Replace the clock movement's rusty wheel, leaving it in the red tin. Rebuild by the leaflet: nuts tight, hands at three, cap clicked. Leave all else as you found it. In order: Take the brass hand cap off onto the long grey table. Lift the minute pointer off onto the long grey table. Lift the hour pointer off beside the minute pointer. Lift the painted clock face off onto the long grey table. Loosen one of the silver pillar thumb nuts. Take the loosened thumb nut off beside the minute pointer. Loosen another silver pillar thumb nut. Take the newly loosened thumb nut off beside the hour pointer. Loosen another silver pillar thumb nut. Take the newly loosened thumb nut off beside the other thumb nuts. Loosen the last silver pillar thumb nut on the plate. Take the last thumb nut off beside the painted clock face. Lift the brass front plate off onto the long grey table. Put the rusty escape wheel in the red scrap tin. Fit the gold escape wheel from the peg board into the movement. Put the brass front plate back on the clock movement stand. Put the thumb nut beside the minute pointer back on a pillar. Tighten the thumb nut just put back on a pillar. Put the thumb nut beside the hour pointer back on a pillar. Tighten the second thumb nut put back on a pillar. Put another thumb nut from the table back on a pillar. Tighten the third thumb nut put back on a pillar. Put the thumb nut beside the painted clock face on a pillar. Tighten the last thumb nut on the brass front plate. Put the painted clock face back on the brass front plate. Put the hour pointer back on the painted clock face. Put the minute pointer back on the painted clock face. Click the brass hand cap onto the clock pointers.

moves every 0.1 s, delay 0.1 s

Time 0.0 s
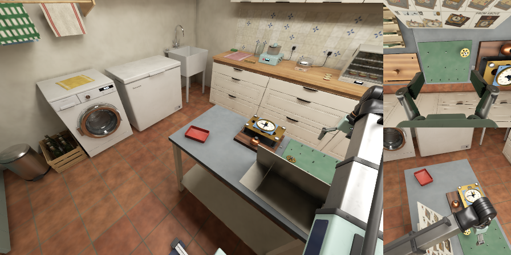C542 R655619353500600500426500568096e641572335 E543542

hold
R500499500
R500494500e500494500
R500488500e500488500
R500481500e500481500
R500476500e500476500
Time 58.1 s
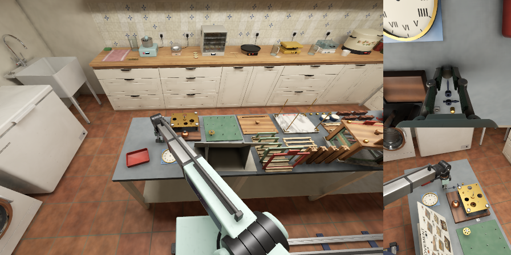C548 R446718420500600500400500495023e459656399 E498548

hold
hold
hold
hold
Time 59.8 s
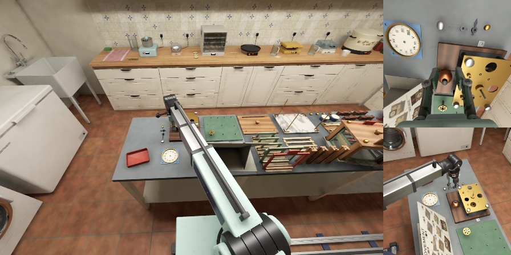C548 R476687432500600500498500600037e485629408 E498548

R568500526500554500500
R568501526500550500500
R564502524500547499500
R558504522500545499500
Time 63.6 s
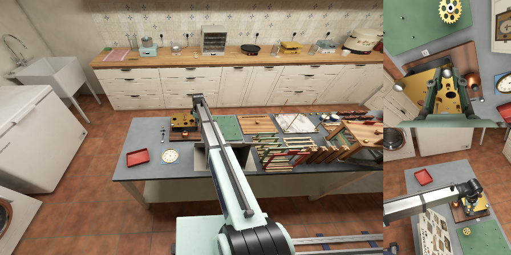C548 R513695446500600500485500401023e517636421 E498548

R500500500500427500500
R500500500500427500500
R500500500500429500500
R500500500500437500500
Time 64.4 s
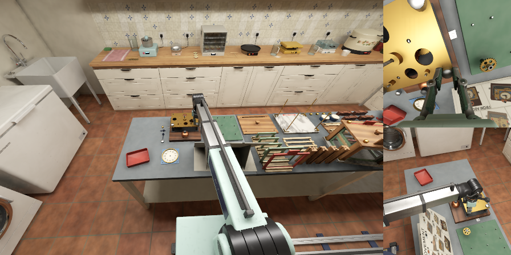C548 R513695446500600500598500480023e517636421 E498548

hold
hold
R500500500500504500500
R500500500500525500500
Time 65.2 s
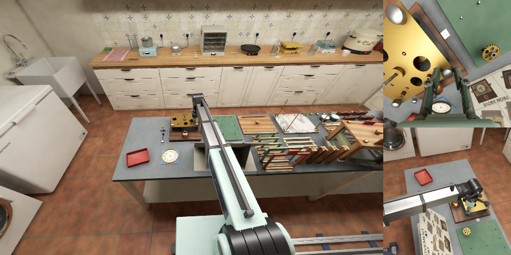C548 R513695446500600500572500430032e517636421 E498548

R500500500500572500500
R500500500500572500500
R500500500500573500500
R500500500500573500500
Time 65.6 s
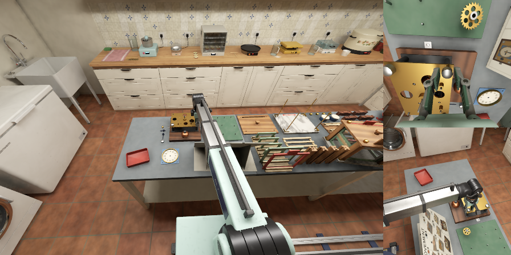C548 R513695446500600500491500400032e517636421 E498548

R500500500500573500500
R500500500500572500500
R500500500500572500500
R500500500500573500500
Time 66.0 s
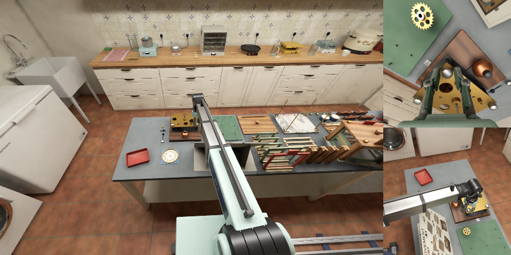C548 R513695446500600500417500445032e517636421 E498548

R500500500500573500500
R500500500500573500500
R500500500500572500500
R500500500500572500500
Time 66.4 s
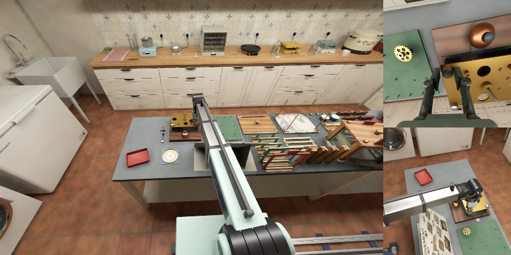C548 R513695446500600500405500531032e517636421 E498548

R500500500500573500500
R500500500500573500500
R500500500500571500500
R500500500500563500500
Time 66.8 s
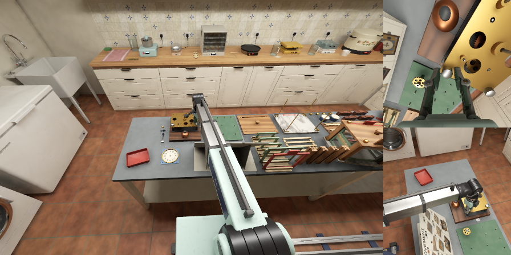C548 R513695446500600500454500589032e517636421 E498548

R500500500500553500500
R500500500500542500500
R500500500500531500468
R500500500500519500500
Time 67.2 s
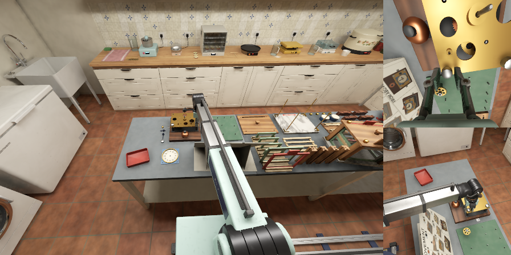C548 R513695446500600500519500598032e517636421 E498548

hold
hold
hold
hold
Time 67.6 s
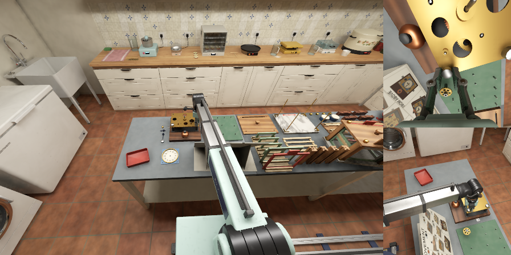C548 R513695446500600500527500596023e517636421 E498548

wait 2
R500500500501475500500
R500500500501450500500
R500500500501433500500
R500500500500429500500
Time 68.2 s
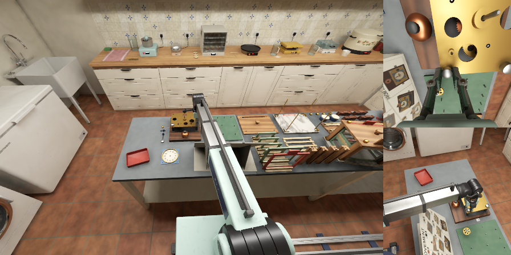C548 R513695446500600500480500598023e517636421 E498548

R500500500500428500500
R500500500500427500500
R500500500500427500500
R500500500500427500500
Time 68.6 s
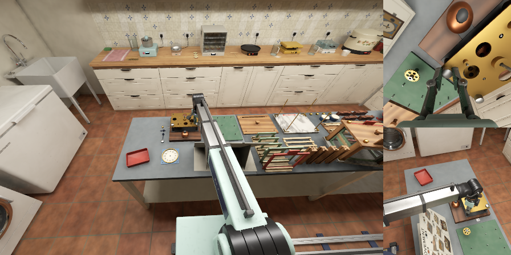C548 R513695446500600500411500546023e517636421 E498548

R500500500500428500500
R500500500500428500500
R500500500500427500500
R500500500500427500500
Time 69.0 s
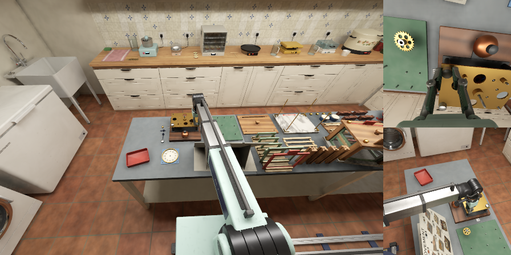C548 R513695446500600500408500460023e517636421 E498548

R500500500500427500500
R500500500500428500500
R500500500500428500500
R500500500500427500500
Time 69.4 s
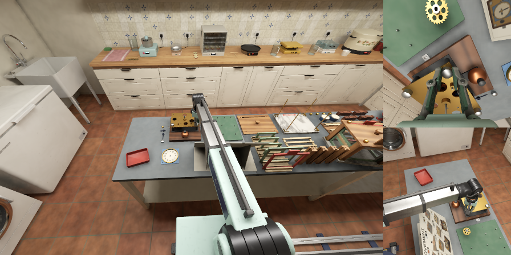C548 R513695446500600500474500404023e517636421 E498548

R501500500500427500500
R501500500500427500500
R501500500500427500500
R500500500500429500500
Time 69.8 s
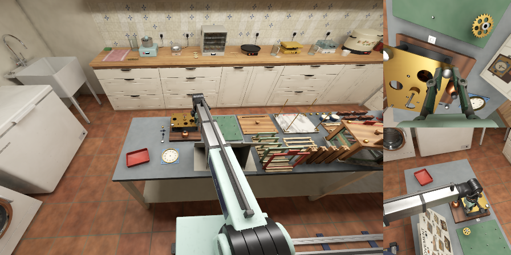C548 R513695446500600500559500419023e517636421 E498548

R500500500500437500500
R500500500500447500500
R500500500500458500500
R500500500500468500510
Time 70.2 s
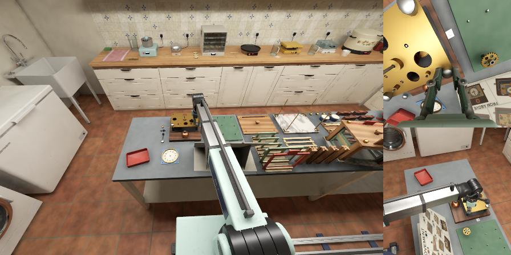C548 R513695446500600500597500476023e517636421 E498548

R500500500500481500508
hold
hold
R500500500500504500500
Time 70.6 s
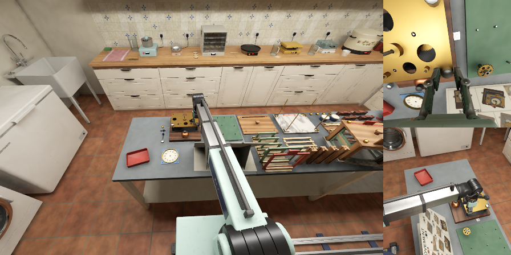C548 R513695445500600500600500492031e517636421 E498548

R500500500500525500500
R500500500500548500500
R500500500500565500500
R500500500500571500500
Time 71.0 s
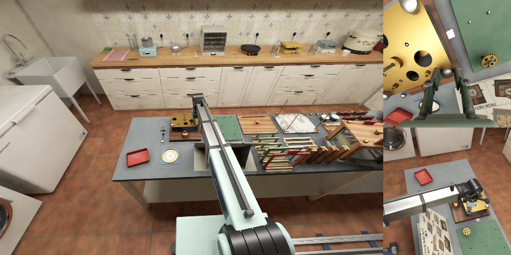C548 R513695446500600500585500448031e517636421 E498548

R500500500500572500500
R500500500500572500500
R500500500500573500500
R500500500500573500500
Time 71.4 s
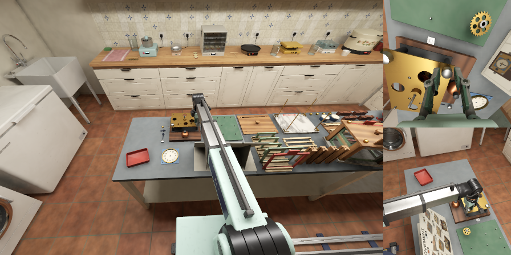C548 R513695445500600500513500401031e517636421 E498548

R500500500500573500500
R500500500500572500500
R500500500500572500500
R500500500500572500500
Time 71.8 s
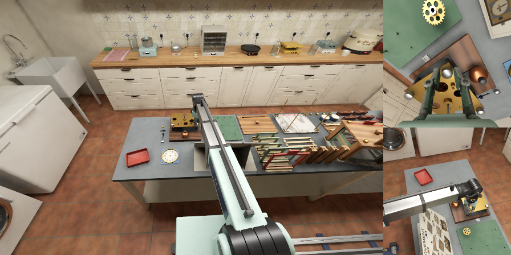C548 R513695445500600500439500420031e517636421 E498548

R500500500500573500500
R500500501500573500500
R500500501500573500500
R500500500500573500500
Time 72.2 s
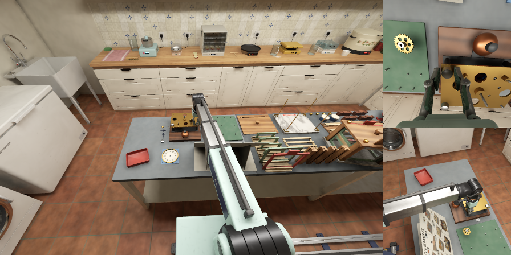C548 R513695446500600500400500509031e517636421 E498548

R500500500500572500500
R500500500500572500500
R500500500500572500500
R500500500500571500500
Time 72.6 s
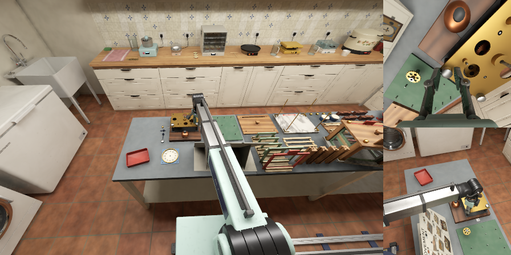C548 R513695446500600500435500576031e517636421 E498548

R500500500500564500500
R500500500500554500500
R500500500500542500500
R500500500500531500469
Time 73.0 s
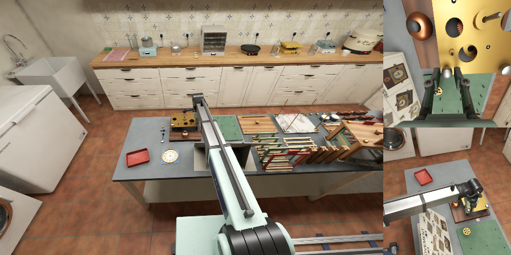C548 R513695446500600500505500600031e517636421 E498548

R500500500501518500500
R500500500501508500500
hold
R500500500500501500500
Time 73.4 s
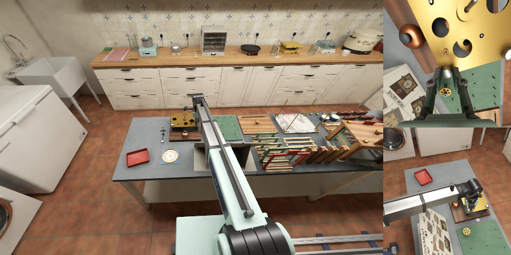C548 R513695446500600500526500596024e517636421 E498548

hold
hold
hold
R500500500500475500500
R500500500500450500500
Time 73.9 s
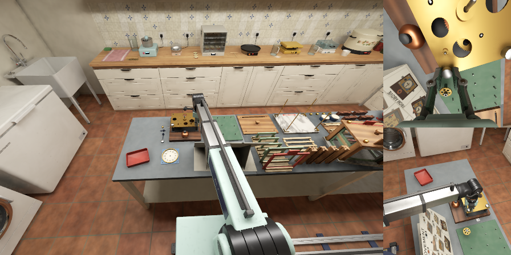C548 R513695446500600500520500598023e517636421 E498548

R500500500500433500500
R500500500500429500500
R500500500500428500500
R500500500500427500500
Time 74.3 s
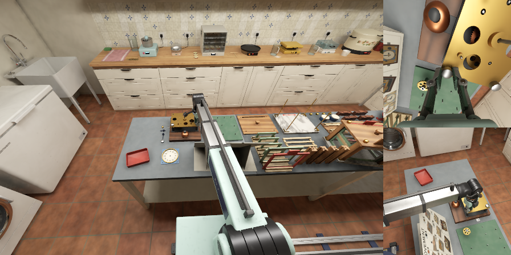C548 R513695446500600500440500580023e517636421 E498548

R500500500500427500500
R500500500500427500500
R500500500500427500500
R500500500500427500500
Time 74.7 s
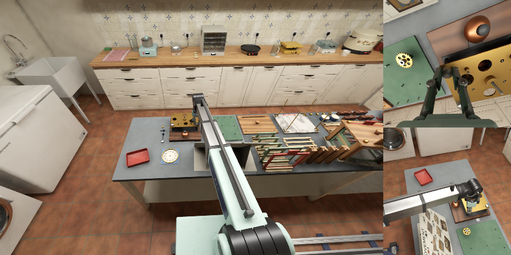C548 R513695446500600500400500503023e517636421 E498548

R500500500500428500500
R500500500500428500500
R500500500500427500500
R500500500500427500500
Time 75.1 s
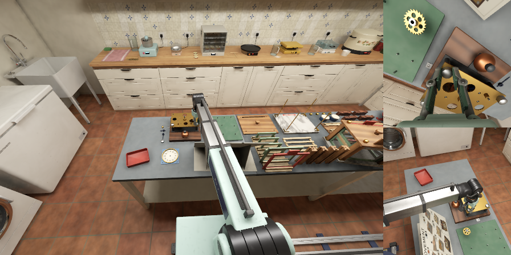C548 R513695446500600500435500424023e517636421 E498548

R500500500500427500500
R500500500500427500500
R500500500500427500500
R500500500500428500500
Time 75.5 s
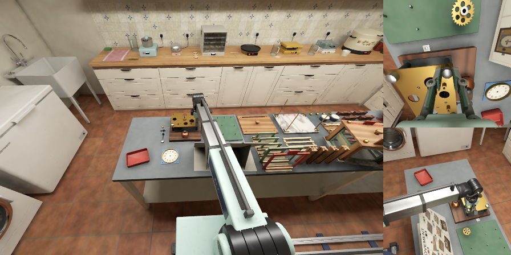C548 R513695446500600500507500400023e517636421 E498548

R500500500500428500500
R500500500500429500500
R500500500500436500500
R500500500500446500500
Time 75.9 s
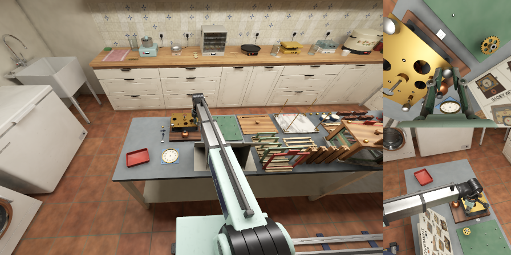C548 R513695446500600500586500450023e517636421 E498548

R500500500500459500500
R500500500500469500510
R500500500500481500508
hold
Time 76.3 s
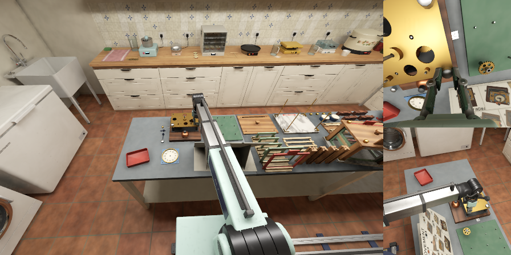C548 R513695446500600500599500490026e517636421 E498548

hold
R500500500500504500500
R500500500500525500500
R500500500500548500500
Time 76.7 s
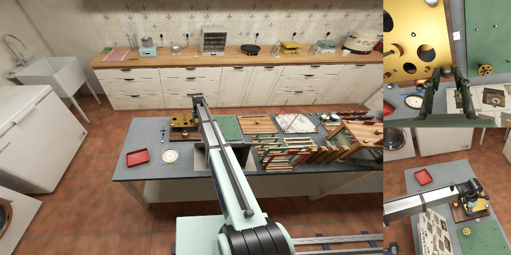C548 R513695446500600500599500489032e517636421 E498548

R500500500500565500500
R500500500500571500500
R500500500500572500500
R500500500500572500500
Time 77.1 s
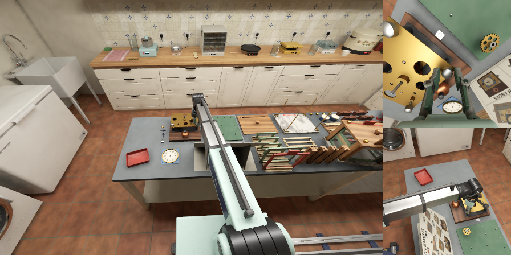C548 R513695446500600500563500423031e517636421 E498548

R500500500500573500500
R500500500500573500500
R500500500500573500500
R500500500500572500500
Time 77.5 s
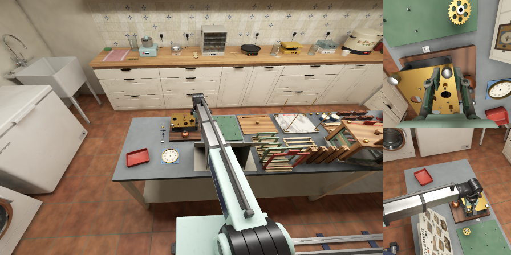C548 R513695446500600500469500405031e517636421 E498548

R500500500500572500500
R500500500500573500500
R500500500500573500500
R500500500500573500500
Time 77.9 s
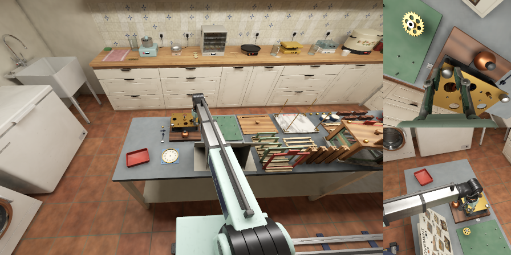C548 R513695446500600500411500455031e517636421 E498548

R500500500500572500500
R500500500500572500500
R500500500500572500500
R500500500500573500500
